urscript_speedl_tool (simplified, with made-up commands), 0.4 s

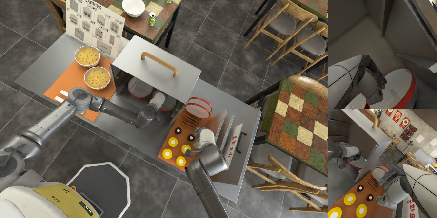R 290 770 130, 0 100 0, 29 0 96, 28, tips 15 29 134, 26 73 135, 7 73 135, -11 44 71. L 162 967 416, 26 87 43, -44 50 -75, 0, tips 22 -48 87, 19 -52 134, 7 -47 80, -11 -44 71. Base. Camera 1077, 16 93 33, 99 -17 0

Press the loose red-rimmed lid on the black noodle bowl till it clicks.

right: speedl(in_tool([0.000, 0.000, 0.000, 0.00, 0.00, 0.00]), a=5)
right: rq_move(186)
right: set_thumb([0.000, 0.000, 0.000])
right: set_index([0.000, 0.000, 0.000])
right: set_middle([0.000, 0.000, 0.000])
right: set_ring([0.000, 0.000, 0.000])
left: speedl(in_tool([0.011, 0.038, 0.027, -0.01, -0.01, 0.03]), a=5)
left: rq_move(255)
left: set_thumb([0.000, 0.000, 0.000])
left: set_index([0.000, 0.000, 0.000])
left: set_middle([0.000, 0.000, 0.000])
left: set_ring([0.000, 0.000, 0.000])
set_base([0.000, 0.000, 0.000])
